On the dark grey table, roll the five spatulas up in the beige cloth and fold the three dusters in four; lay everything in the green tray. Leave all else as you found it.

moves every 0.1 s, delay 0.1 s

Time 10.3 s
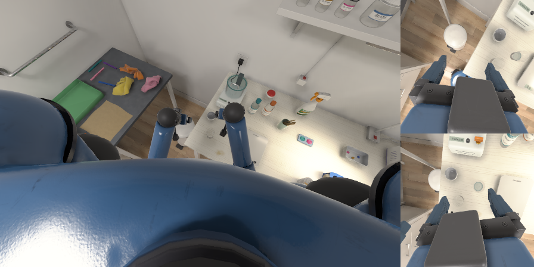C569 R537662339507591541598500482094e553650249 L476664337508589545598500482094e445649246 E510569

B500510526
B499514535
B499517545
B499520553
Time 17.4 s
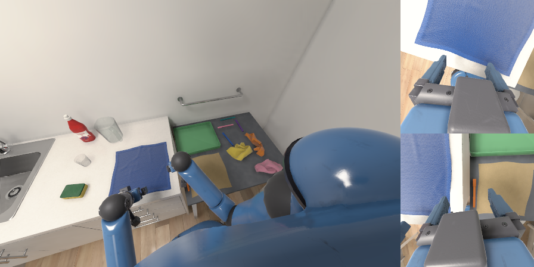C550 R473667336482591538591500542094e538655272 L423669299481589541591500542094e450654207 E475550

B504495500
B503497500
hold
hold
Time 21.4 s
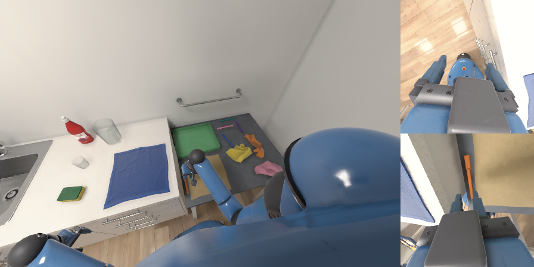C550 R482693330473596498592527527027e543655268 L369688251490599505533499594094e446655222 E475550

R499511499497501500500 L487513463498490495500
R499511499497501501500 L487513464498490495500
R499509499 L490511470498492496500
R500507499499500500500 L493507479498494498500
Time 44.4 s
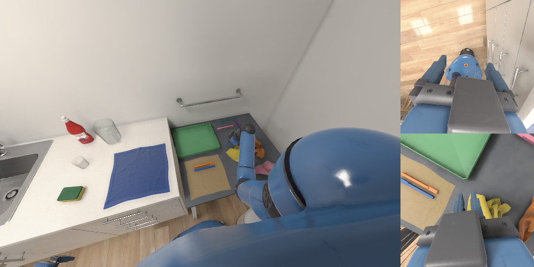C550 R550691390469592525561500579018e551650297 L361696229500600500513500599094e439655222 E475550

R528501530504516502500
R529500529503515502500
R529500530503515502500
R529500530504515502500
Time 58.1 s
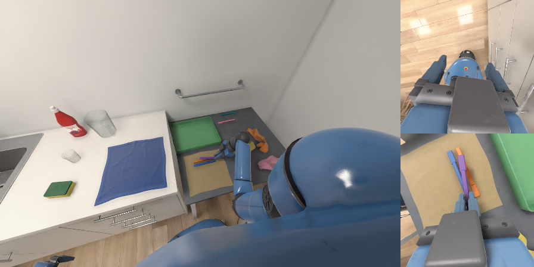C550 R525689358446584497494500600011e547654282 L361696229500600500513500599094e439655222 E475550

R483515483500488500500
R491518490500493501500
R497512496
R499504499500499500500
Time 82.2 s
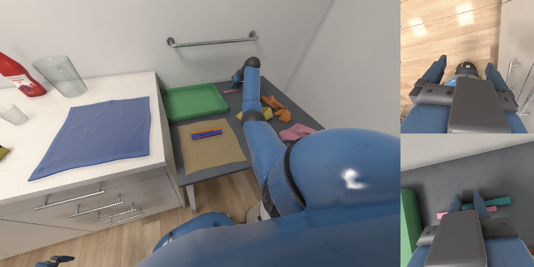C550 R559621456486583554597500525031e556599350 L361696229500600500513500599094e439655222 E475550

R502501486492500498500
R502501487493500499500
R502501487493500498500
R503500487492500498500
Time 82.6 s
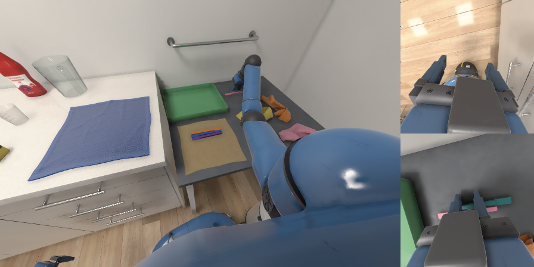C550 R560622450488589544597500525031e556598350 L361696229500600500513500599094e439655222 E475550

R502500487492500498500
R502501487492500498500
R502501486493500498500
R502501486493500498500
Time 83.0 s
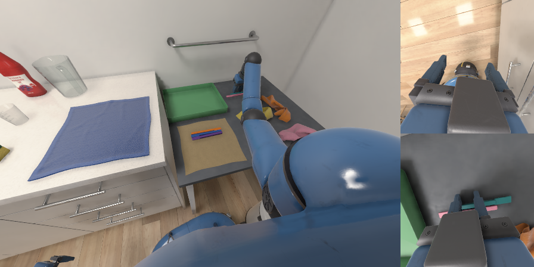C550 R561622444491594533597500525031e556596351 L361696229500600500513500599094e439655222 E475550

R502501487492500498500
R502500490494500498500
R501500493496500499500
R500500496
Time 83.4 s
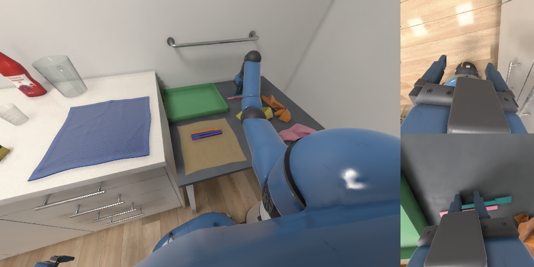C550 R561622439494597524597500525031e555595351 L361696229500600500513500599094e439655222 E475550

R501499499499500500500
hold
hold
hold
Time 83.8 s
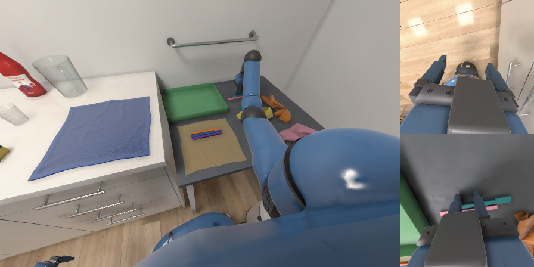C550 R562622438494598521597500525031e555595351 L361696229500600500513500599094e439655222 E475550

R500495500e500496500 L500495500e500495500
R500487500e500487500 L500486500e500487500
R500479500e500480500 L500479500e500481500
R500475499e500478501 L500476500e499479500
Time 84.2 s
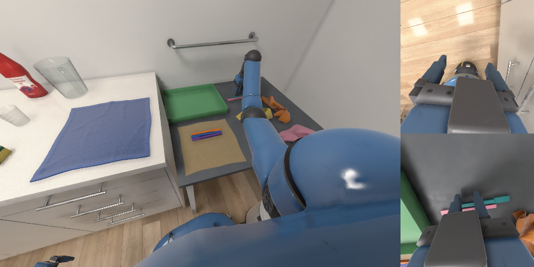C550 R562622438494598521597500525031e556595351 L361696228500600500513500599094e439655222 E475550

R500475499e500478501 L500475500e499479500
R500478500e500479500 L500478500e500479500
R500485500e500482499 L500486500e501480500
R500494500e500491499 L500494500e502488500
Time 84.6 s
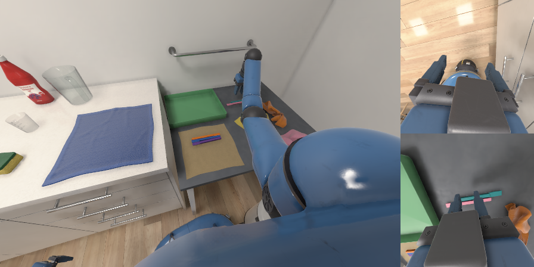C550 R562621438494597522597500525031e556594352 L361694229500600500513500599094e438655222 E475550

hold
L501500500
hold
hold
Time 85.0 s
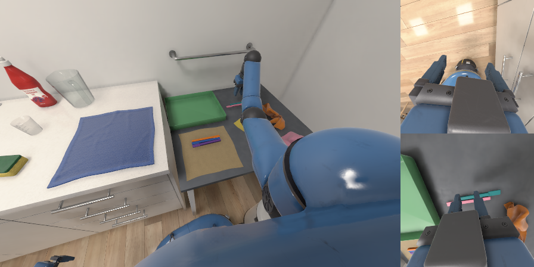C550 R562623438494598521597500525031e556595351 L361696229500600500513500599094e439655222 E475550

R500499499500503500511
R501501498499507501500
R501502498498511502500
R502503498498514502500
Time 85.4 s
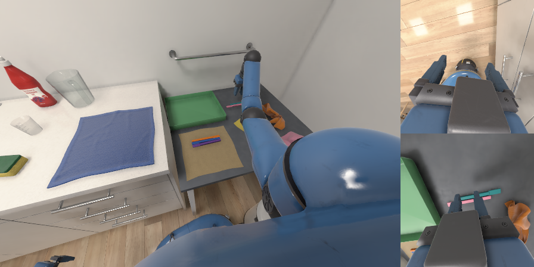C550 R562623437495598521598501520031e555595351 L361696229500600500513500599094e439655222 E475550

R502502498498516502500
R502503497498516502500
R502502497498516502500
R502503497498516502500
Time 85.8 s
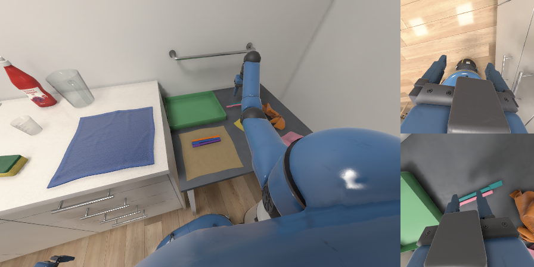C550 R563624436496598519600504497042e555595351 L361696229500600500513500599094e439655222 E475550

R502503498498516502500
R502503497498515502500
R502502497498515502500
R502503497498516502500
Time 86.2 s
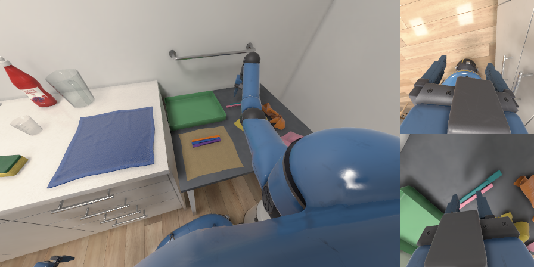C550 R563626435498599517596507473042e555596351 L361696229500600500513500599094e439655222 E475550

R502503498498516501500
R502503498498516502500
R502502498498515502500
R502502497498515502500
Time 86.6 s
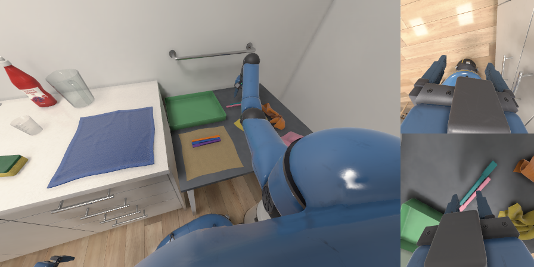C550 R564627434499599514586508450042e555596351 L361696229500600500513500599094e439655222 E475550

R501502497498516502500
R502503497498516502500
R502503497498516502500
R502503497498516502500
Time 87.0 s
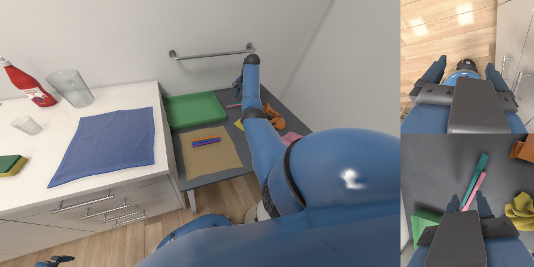C550 R565628433499599511571509430042e556595351 L361696229500600500513500599094e439655222 E475550

R501503497498515502500
R501502497498515502500
R501502497497516502500
R501503498498516502500
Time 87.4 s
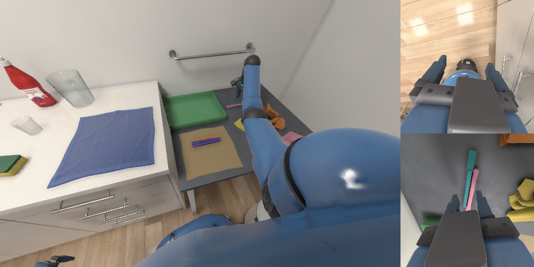C550 R566630432498600508552508415042e556595351 L361696229500600500513500599094e439655222 E475550

R501506499498515501500
R501510499498515500500
R500513500499511500500
R500514500500505500500
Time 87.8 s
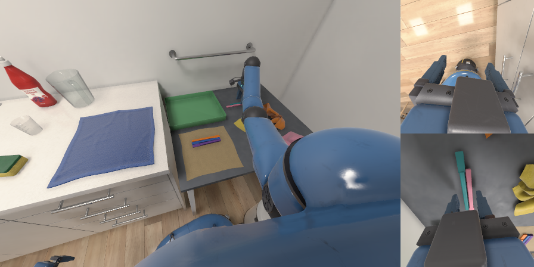C550 R566632431498600505530506405042e556594351 L361696229500600500513500599094e439655222 E475550

R500511500500502500500
R500508500
R500504500
hold
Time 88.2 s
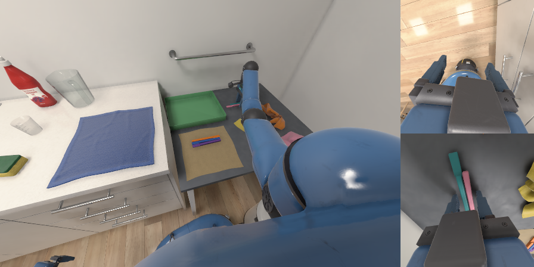C550 R566638431498600505525505403042e556596351 L361696229500600500513500599094e439655222 E475550

hold
R500499500500500500497
hold
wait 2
R500500499500500500497
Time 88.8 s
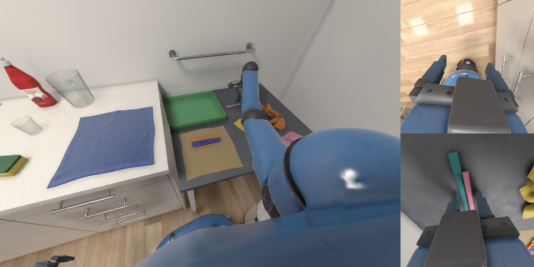C550 R566638431498600505525505403039e556596351 L361696229500600500513500599094e439655222 E475550

hold
R500500500500500500497
hold
R500499500500500500497
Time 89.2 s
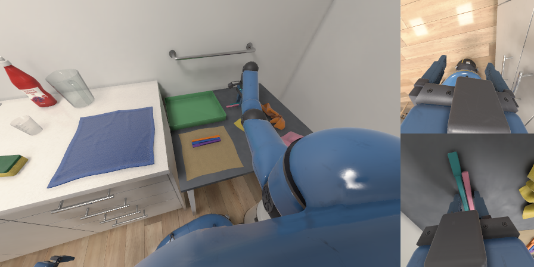C550 R566638431498600505525505403033e556596351 L361696229500600500513500599094e439655222 E475550

hold
R500500500500500500497
R500500500
R500500500500500500497
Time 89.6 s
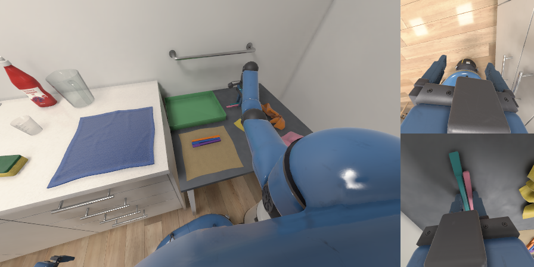C550 R566638431498600505525505403027e556596351 L361696229500600500513500599094e439655222 E475550

hold
R500499500500500500497
hold
hold
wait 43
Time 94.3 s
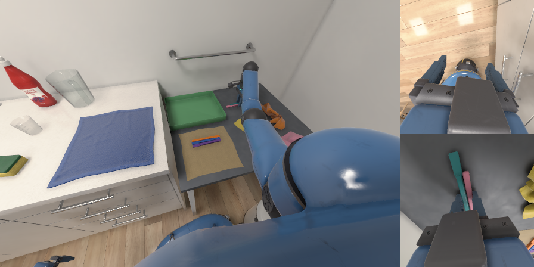C550 R566638431498600505525505403025e556596351 L361696229500600500513500599094e439655222 E475550

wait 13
R500497499e500498500 L500497500e500497500
R500493499e500494500 L500493500e500493500
R500489500e500489500 L499489499e500489500
R500485500e500485500 L500485499e500485500
R500481500e500482500 L500482500e500481500
